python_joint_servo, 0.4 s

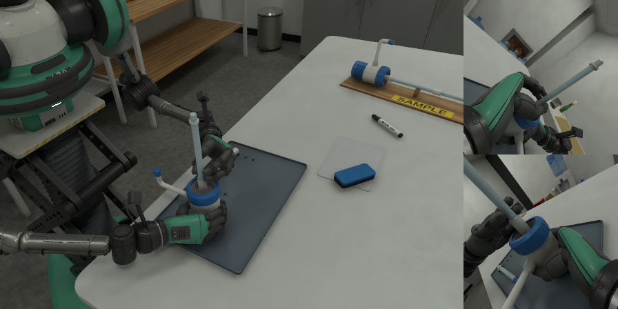R joints 21 24 -35 87 104 -32 -3, 491 34 51, -16 95 -28, 98 18 4, 41, tips 16 19 122, 21 77 124, 5 73 125, -11 79 122, -27 84 109. L joints 5 15 -13 106 96 -33 9, 496 17 167, 6 -100 3, -100 -7 -6, 13, tips 17 -33 123, 24 -61 126, 7 -61 126, -10 -43 56, -22 -42 51. Torso joints 229. Base. Camera 858 -426 667, -42 66 -63, 86 51 -4
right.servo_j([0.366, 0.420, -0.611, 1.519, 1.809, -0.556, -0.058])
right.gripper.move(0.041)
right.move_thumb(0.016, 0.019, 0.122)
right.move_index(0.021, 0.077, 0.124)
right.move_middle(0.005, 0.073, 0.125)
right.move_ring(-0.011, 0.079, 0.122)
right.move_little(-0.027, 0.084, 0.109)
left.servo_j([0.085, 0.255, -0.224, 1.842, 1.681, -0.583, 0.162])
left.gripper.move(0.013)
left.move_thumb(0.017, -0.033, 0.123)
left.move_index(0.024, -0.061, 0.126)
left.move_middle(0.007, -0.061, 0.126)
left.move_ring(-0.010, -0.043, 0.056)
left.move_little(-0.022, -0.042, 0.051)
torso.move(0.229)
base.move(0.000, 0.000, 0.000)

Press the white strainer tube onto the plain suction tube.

right.servo_j([0.364, 0.416, -0.609, 1.511, 1.813, -0.560, -0.069])
right.gripper.move(0.026)
right.move_thumb(0.020, 0.064, 0.105)
right.move_index(0.020, 0.052, 0.118)
right.move_middle(0.005, 0.064, 0.122)
right.move_ring(-0.011, 0.072, 0.121)
right.move_little(-0.027, 0.080, 0.109)
left.servo_j([0.032, 0.326, -0.096, 1.846, 1.793, -0.696, 0.101])
left.gripper.move(0.031)
left.move_thumb(0.016, -0.024, 0.124)
left.move_index(0.023, -0.069, 0.126)
left.move_middle(0.007, -0.070, 0.126)
left.move_ring(-0.010, -0.041, 0.062)
left.move_little(-0.021, -0.039, 0.057)
